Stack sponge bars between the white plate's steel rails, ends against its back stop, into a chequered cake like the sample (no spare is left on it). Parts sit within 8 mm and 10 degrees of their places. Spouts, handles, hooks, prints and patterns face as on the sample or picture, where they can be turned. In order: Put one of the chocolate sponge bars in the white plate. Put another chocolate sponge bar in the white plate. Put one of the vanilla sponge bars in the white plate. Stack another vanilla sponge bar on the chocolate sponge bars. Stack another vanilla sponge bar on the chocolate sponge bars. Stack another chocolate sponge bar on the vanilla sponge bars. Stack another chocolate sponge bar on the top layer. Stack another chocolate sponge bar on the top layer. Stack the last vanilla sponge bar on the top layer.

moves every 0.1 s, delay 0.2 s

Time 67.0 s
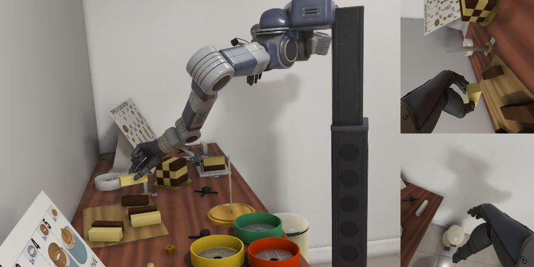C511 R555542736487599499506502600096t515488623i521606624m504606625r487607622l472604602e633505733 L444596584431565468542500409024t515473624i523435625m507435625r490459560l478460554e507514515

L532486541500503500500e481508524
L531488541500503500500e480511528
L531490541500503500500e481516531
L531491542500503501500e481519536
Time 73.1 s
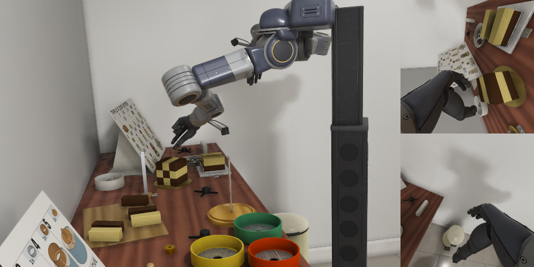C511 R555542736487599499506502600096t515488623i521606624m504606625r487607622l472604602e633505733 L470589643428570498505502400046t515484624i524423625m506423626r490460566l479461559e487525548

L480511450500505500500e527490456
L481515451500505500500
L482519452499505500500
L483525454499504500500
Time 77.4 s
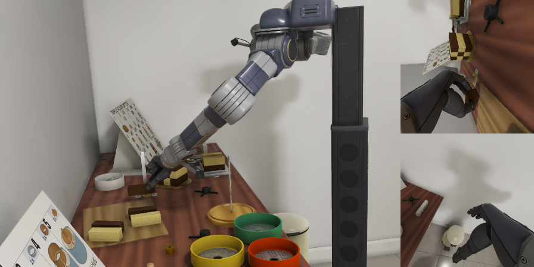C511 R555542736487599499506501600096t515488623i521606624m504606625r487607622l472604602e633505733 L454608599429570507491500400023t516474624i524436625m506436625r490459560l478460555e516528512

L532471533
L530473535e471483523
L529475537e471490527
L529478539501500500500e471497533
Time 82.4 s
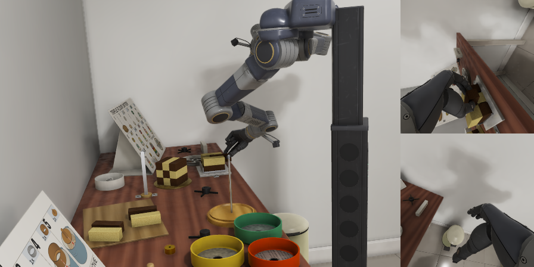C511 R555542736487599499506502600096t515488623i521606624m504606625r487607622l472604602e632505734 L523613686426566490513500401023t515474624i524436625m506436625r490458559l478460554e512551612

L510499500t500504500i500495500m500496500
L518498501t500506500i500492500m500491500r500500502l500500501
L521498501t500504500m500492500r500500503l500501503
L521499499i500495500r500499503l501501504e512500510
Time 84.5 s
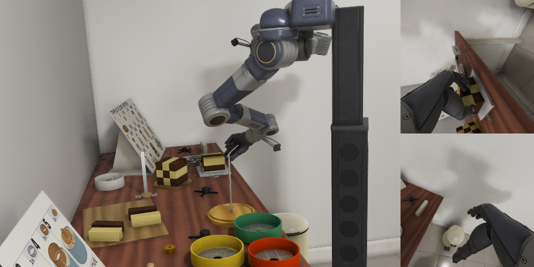C511 R555542736487599499506502600096t515488623i521606624m504606625r487607622l472604602e633505733 L522615679426566490513500401041t515481624i524426625m506425625r490460566l478461560e510553608

L492474496e487488498
L480466490500499500500e478485488
L472463483500498500500i500499500e473483480
L467465476500498499500t501495500i500501500m500502500r500500499l501500499e471481472
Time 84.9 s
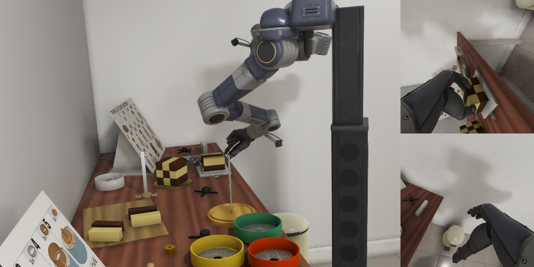C511 R555542736487599499506502600096t515488623i521606624m504606625r487607622l472604602e633505733 L523609678426566491513500401041t515481624i524426625m506425625r490460566l478461560e507550608

L465470472t500499500r500500501l501500500e472481466
L465475469499498499500t500496500r500500499e474481462
L465479466t500501500r500500501e478481458
L465483464499498500500e481481454
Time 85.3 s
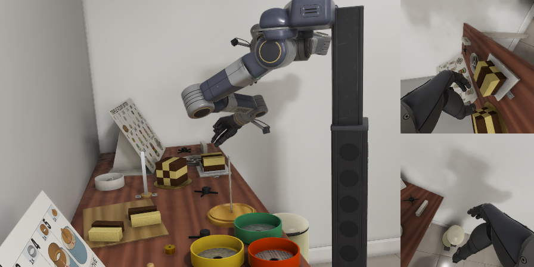C511 R555542736487599499506502600096t515488623i521606624m504606625r487607622l472604602e632505733 L509594669427567489515500401037t515479624i524426625m506426625r490460565l479461559e495542595

L465487462499498499500e485480451
L466490460e490478448
L467493459499499499500e495477447
L467496458499498499500e500477447
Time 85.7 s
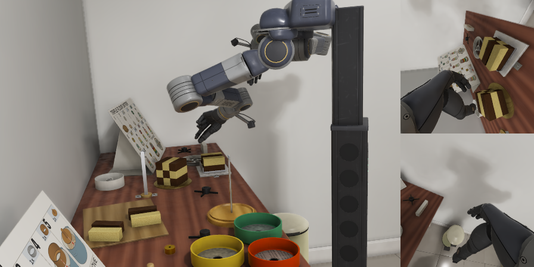C511 R555543736487599499506502600096t515488623i521606624m504606625r487607622l472604602e633505733 L491586651428568486517498402038t515479624i524427625m506427625r490460566l479461560e485531568

L468499457e505476447
L469501457499499500500
L470503456499499500500
L471506456499498499500
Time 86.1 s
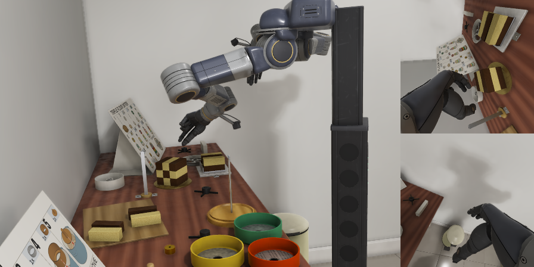C511 R555542736487599499506502600096t515488623i521606624m504606625r487607622l472604602e633505733 L477585632429569484519497402038t515479624i524427625m506427625r490460566l479461560e488520544

L472508455e520480461
L473510455499499500500
L474512455
L476515455499499500500
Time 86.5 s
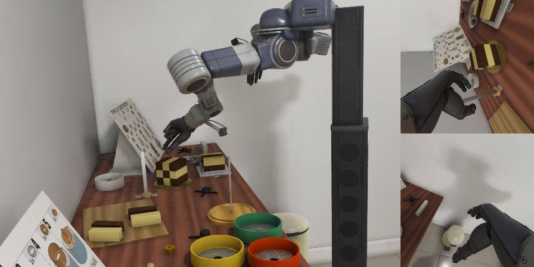C511 R555542736487599499506502600096t515488623i521606624m504606625r487607622l472604602e633505733 L465587615430569482521495402038t515479624i524427625m506427625r490460566l479461560e494514529

L478517454
L480519455499499500500
L482521456e524508481
L485523456
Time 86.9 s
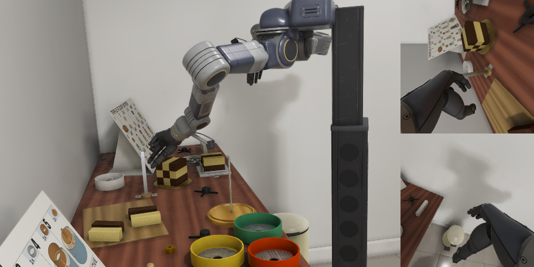C511 R555542736487599499506502600096t515488623i521606624m504606625r487607622l472604602e633505733 L453595592430569480522494403038t515479624i524427625m506427625r490460566l479461560e509513513

L487524457499500500500
L491522464
L495519472
L498514481
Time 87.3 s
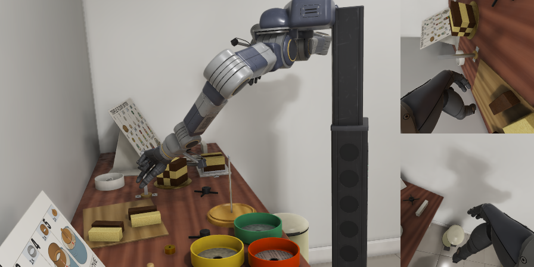C511 R555542736487599499506502600096t515488623i521606624m504606625r487607622l472604602e633505733 L447605573431569478522492403038t515479624i524427625m506427625r490460566l479461560e521520506

L500509488
L500504495
hold
hold
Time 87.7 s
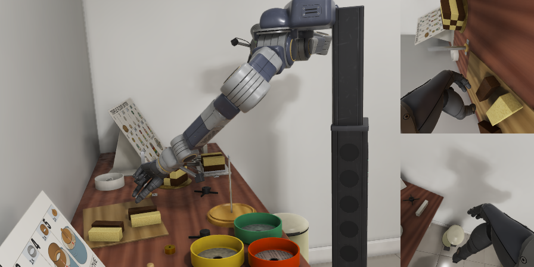C511 R555542736487599499506502600096t515488623i521606624m504606625r487607622l472604602e633505733 L446611566431569479522492403038t515479624i524427625m506427625r490460566l479461560e527526505

hold
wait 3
L501499501
hold
hold
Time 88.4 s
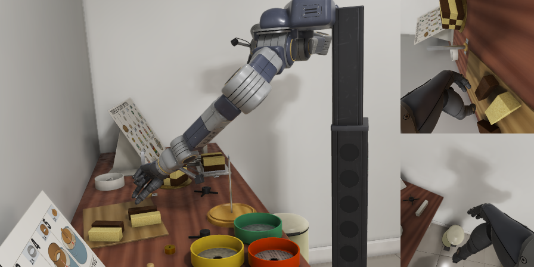C511 R555542736487599499506502600096t515488623i521606624m504606625r487607622l472604602e633505733 L445611566431569478523492403038t515479624i524427625m506427625r490460566l479461560e527526505

hold
L497502499500501499500
L493506499
L493512499
L496516499
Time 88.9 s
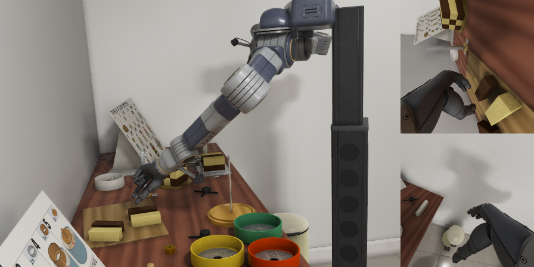C511 R555542736487599499506502600096t515488623i521606624m504606625r487607622l472604602e633505733 L444612566431569479522492403038t515479624i524427625m506427625r490460566l479461560e525527506

L498515499
L500512499t500496500i500503500m500503500
L501508500t500495500i500504500m500504500
L501505500m500504500
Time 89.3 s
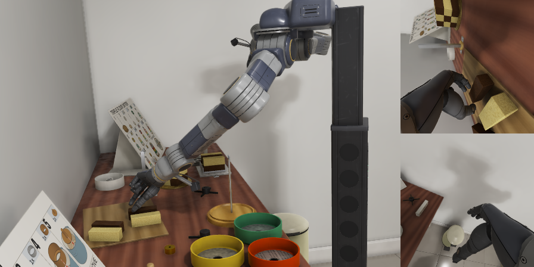C511 R555542736487599499506502600096t515488623i521606624m504606625r487607622l472604602e633505733 L442619565431569479522492403038t515479624i524427625m506427625r490460566l479461560e527534508

Lt500496500i500504500m500504500
Lt500496500m500504500
Lt500501500i500504500m500499500
Lt500499500i500499500m500501500
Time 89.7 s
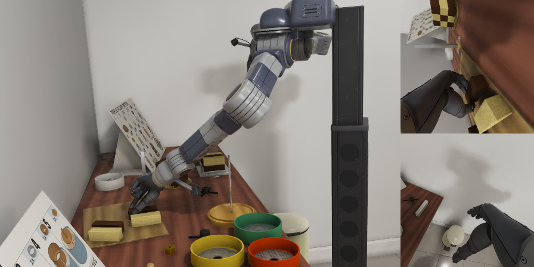C511 R555542736487599499506502600096t515488623i521606624m504606625r487607622l472604602e633505733 L442621566431569479522492403028t515474625i524432625m506432625r490460566l479461560e528536508

Lt500494499i499501500m500502499r500500498l500500498
Lr500500497
Li500502500m500503500l500500497
Li500503499m500504499r500500497
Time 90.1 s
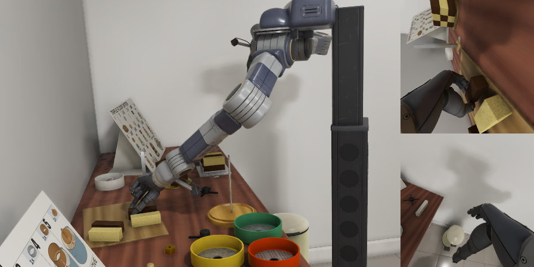C511 R555542736487599499506502600096t515488623i521606624m504606625r487607622l472604602e633505733 L442621565431569479522492403027t515473624i523432625m506432625r490460565l479461558e528536508

L501499500t500495499r500500497l500500498
L501493502r500500497l500499498
L501486506499500501500i500502500r500499498l500499498
L502479514
L505475524500500501500
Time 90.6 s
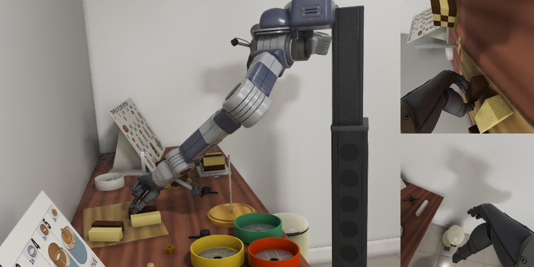C511 R555542736487599499506502600096t515488623i521606624m504606625r487607622l472604602e633505733 L442619566431569479522492403025t515473624i524433625m507433625r490460561l479461555e527534508

L510473533500500501500t500495499r499499499l500499499
L515473539e470475513
L519476541500500501500e470479517
L521478542
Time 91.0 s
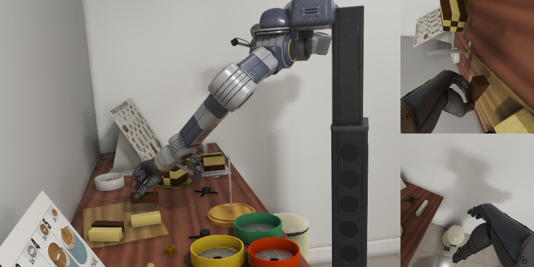C511 R555542736487599499506501600096t515488623i521606624m504606625r487607622l472604602e633505733 L445608578430568479522492403024t515472624i524433625m507433625r490459560l478459554e514521511

L522480542
L524482541
L525483542
L526485542e475504530
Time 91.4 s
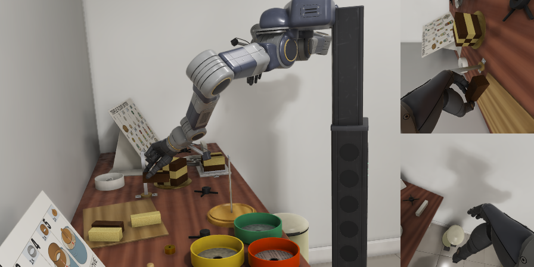C511 R555542736487599499506501600096t515488623i521606624m504606625r487607622l472604602e633505733 L454598597430568478522492403024t515472624i524433625m507433625r490459559l478459554e503517520

L527488542e476509534
L527489542500500500500e479514537
L527490542e481516541
L528492542e483517545
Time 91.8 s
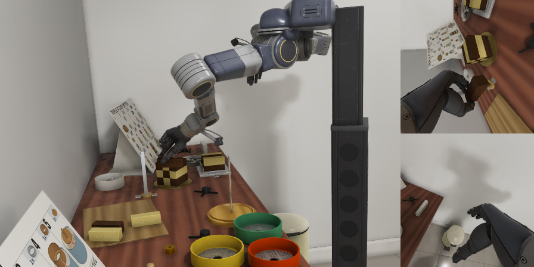C511 R555542736487599499506502600096t515488623i521606624m504606625r487607622l472604602e633505733 L465592616430568479522492403024t515472624i524433625m507433625r490459559l478459554e492521535

L528494542500501500500e487518548
L527495543e492520550
L527497543e496520552
L528500542e500517554
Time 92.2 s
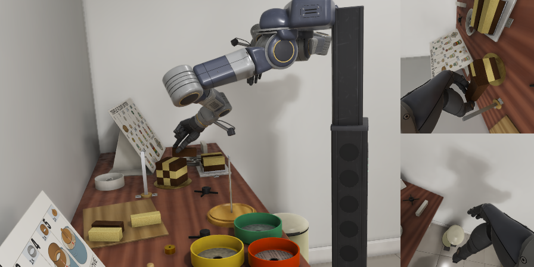C511 R555542736487599499506502600096t515488623i521606624m504606625r487607622l472604602e633505733 L477589636430568479521491403024t515472624i524433625m507433625r490459559l478459554e486529556

L528502542501500500500e505516553
L527505543e510516552
L526509542e513514550
L525511540e516512546
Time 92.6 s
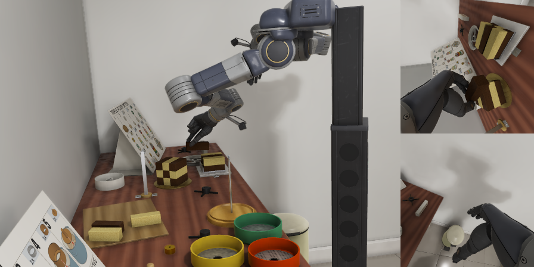C511 R555542736487599499506502600096t515488623i521606624m504606625r487607622l472604602e633505733 L488589653430568479521492403024t515472624i524433625m507433625r490459559l478459554e487535574

L522512533e516510536
L517512524501501499500e514507526
L512509516
L508506509
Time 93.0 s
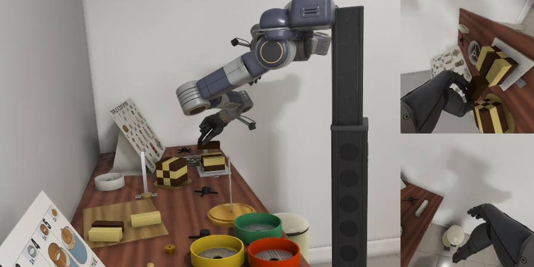C511 R555542736487599499506502600096t515488623i521606624m504606625r487607622l472604602e633505733 L498594671430568479521491403024t515472624i524433625m507433625r490459559l478459554e494540594

L504503503
L501501500500500499500
hold
hold
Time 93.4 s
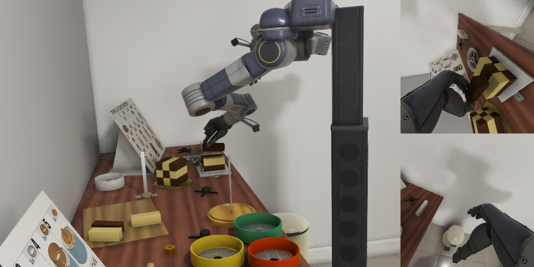C511 R555542736487599499506502600096t515488623i521606624m504606625r487607622l472604602e633505733 L502598676431569479521492403023t515472624i524433625m507433625r490459559l478459554e497542600

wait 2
L500499498
L500499497
Li500503499
L501499499
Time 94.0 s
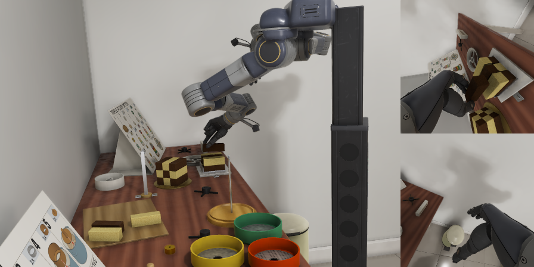C511 R555542736487599499506502600096t515488623i521606624m504606625r487607622l472604602e633505733 L502598676431569479521491403023t515472624i524433625m507433625r490459559l478459554e497542599

L501499499
hold
L500502498501500499500
L498507498503499497500
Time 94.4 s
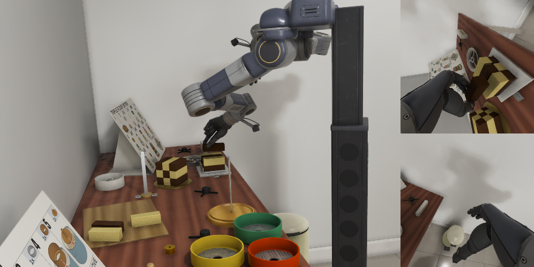C511 R555542736487599499506502600096t515488623i521606624m504606625r487607622l472604602e633505733 L502598676431569479521491403023t515472624i524434625m507433625r490459559l478459554e497542599

L498511498504499496500
L499512498
L500510498
L501507499
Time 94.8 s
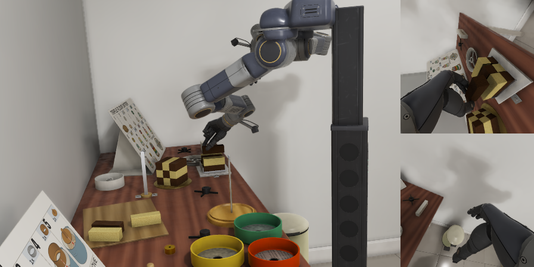C511 R555542736487599499506502600096t515488623i521606624m504606625r487607622l472604602e633505733 L501602675434573481522494403023t515472624i524434625m507433625r490459559l478459554e497545596

L501504499
hold
hold
hold
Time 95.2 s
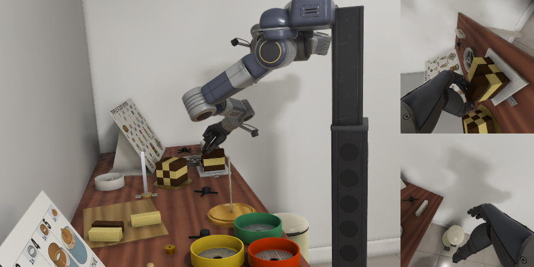C511 R555542736487599499506502600096t515488623i521606624m504606625r487607622l472604602e633505733 L501604675434573481521494402023t515472624i524434625m507434625r490459559l478459554e497545596

L500500499t500498500i500501500m500501500
Lt500501500i500500501m500501500
L501500499t500501500i500498500m500498500
L501499499t500503500i500497500m500497500
L501492498t500504500i500496500m500496500
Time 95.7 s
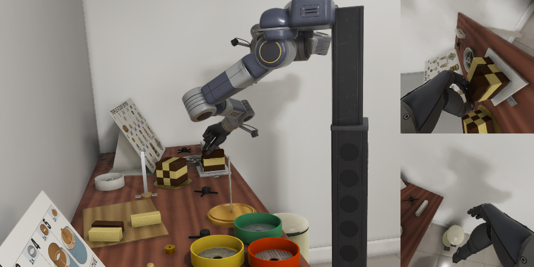C511 R555542736487599499506502600096t515488623i521606624m504606625r487607622l472604602e633505733 L501605675434573481521494402025t515473624i524433625m507433625r490459559l478459554e497546596

L500483498t500507500i500494500m500494500r500500502l500501501
L495477494500500499500t500506500r500500503l501502503e490488495
L489472489500500498500r500500503l501501504e486485487
L481469480500500496500i500498500r500500503l501501504e482484473
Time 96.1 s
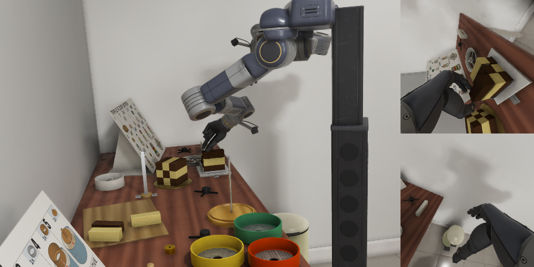C511 R555542736487599499506502600096t515488623i521606624m504606625r487607622l472604602e633505733 L500599675435573481521494402037t515479624i524427625m507427625r490459561l478460555e495543595

L475468471500500495500t500499500i500501500m500501500e481483461
L471470465500500495500t500499500i500501500r500500502e483481454
L470473462499500495500l500500501e487481451
L470477461499500495500r500501501l500500501e492482449
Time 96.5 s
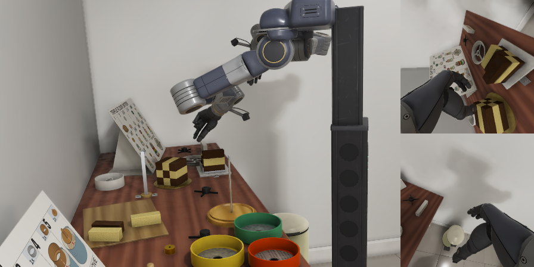C511 R555542736487599499506502600096t515488623i521606624m504606625r487607622l472604602e633505733 L492587665439577482521493402039t515480624i524426625m507426625r490459564l479461558e489537584

L470481460499500496500r500501501e496481448
L470484458498501496500
L470486457498501496500r500500501
L470489456498500496500
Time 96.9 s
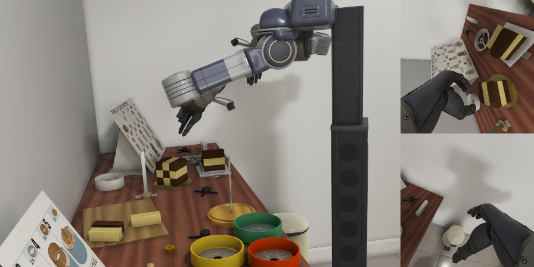C511 R555542736487599499506502600096t515488623i521606624m504606625r487607622l472604602e633505733 L477577645445581481519490402038t515480624i524427625m507427625r490460566l478461559e486527555

L471493455498501497500e515481452
L472496455498501497500e518481454
L472498454498501497500e520482461
L472501454498501497500e521483465
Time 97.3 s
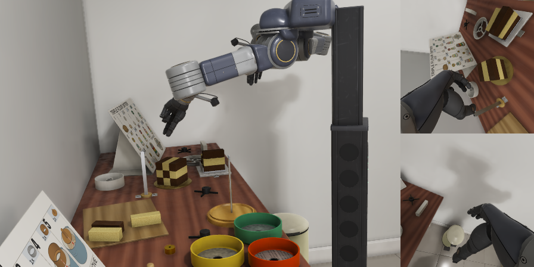C511 R555542736487599499506502600096t515488623i521606624m504606625r487607622l472604602e633505733 L465574628449583479517486402038t515480624i524427625m507427625r490460566l478461560e491521538

L473503454498502498500
L474506454498502499500
L476509453497502499500
L477513453497502499500e518492482
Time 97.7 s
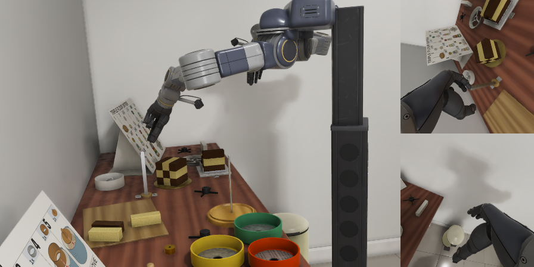C511 R555542736487599499506502600096t515488623i521606624m504606625r487607622l472604602e633505733 L452575605451585478514483403038t515480624i524427625m507427625r490460566l478461560e503513519

L478515454498503499500
L479517455498504499500
L480520455498504500500
L482522456498504500500
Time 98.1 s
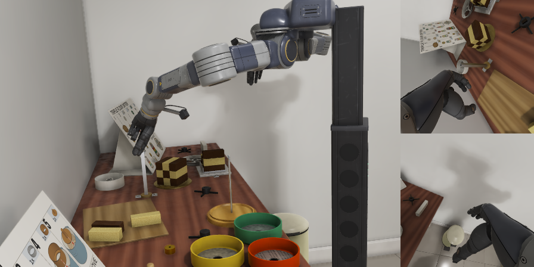C511 R555542736487599499506502600096t515488623i521606624m504606625r487607622l472604602e633505733 L442582585452585477509479403038t515480624i524427625m507427625r490460566l478461560e511512511

L483524456498504500500e511517495
L484526457498504501500
L486527457498505501500
L487528458498506500500
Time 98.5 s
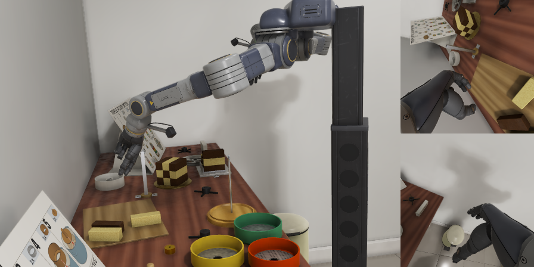C511 R555542736487599499506502600096t515488623i521606624m504606625r487607622l472604602e633505733 L434593565451584478504477403038t515480624i524427625m507427625r490460566l478461560e517521508

L488528460498506500500
L490525466499505501500e500519507
L493520473499504501500e497514507
L496514481499503500500e497509506
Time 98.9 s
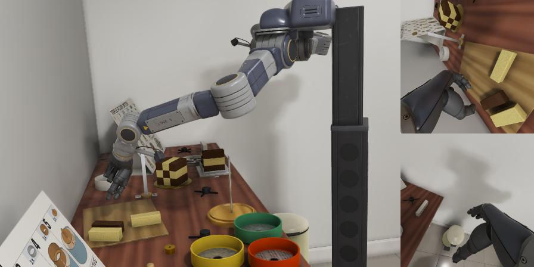C511 R555542736487599499506501600096t515488623i521606624m504606625r487607622l472604602e633505733 L428605548449584480496475403038t515480624i524427625m507427625r490460566l478461560e520532510

L498509488
L499503495500501500500
L500500499
hold
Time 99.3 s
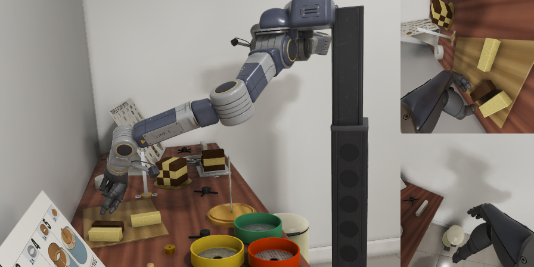C511 R555542736487599499506501600096t515488623i521606624m504606625r487607622l472604602e633505733 L426610542449584482493475403038t515480624i524427625m507427625r490460566l478461560e519535512

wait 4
L501499501
hold
hold
hold
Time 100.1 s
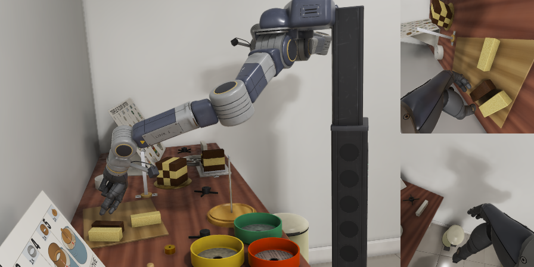C511 R555542736487599499506501600096t515488623i521606624m504606625r487607622l472604602e633505733 L426610542449584482493475404038t515480624i524427625m507427625r490460566l478461560e519535513

L498503501
L495507502499500501500
L495512502
L497515501
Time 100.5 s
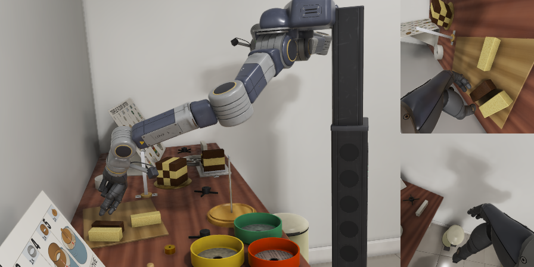C511 R555542736487599499506501600096t515488623i521606624m504606625r487607622l472604602e633505733 L425611542449584481493474404038t515480624i524427625m507427625r490460566l478461560e518535513

L499515500
L500512500t500496500i500504500m500504500
L501508500t500495500
L501504500t500495500i500504500m500505500
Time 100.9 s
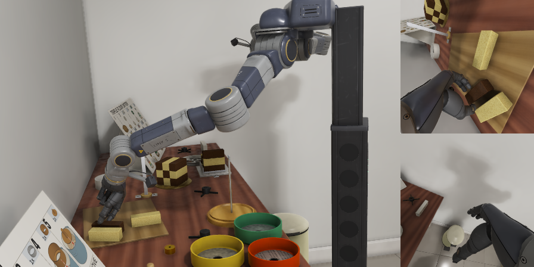C511 R555542736487599499506502600096t515488623i521606624m504606625r487607622l472604602e633505733 L424618543448583481493474404036t515479624i524428625m507428625r490460566l478461560e516540517

L501502500t500495500i500504500m500504500
L501500500t500496500i500504500m500504500
Lt500499500i499500500m499500500
Lt501495499i499501500m500501500r500500499l500500499
Lm500501499r500500497l501500497
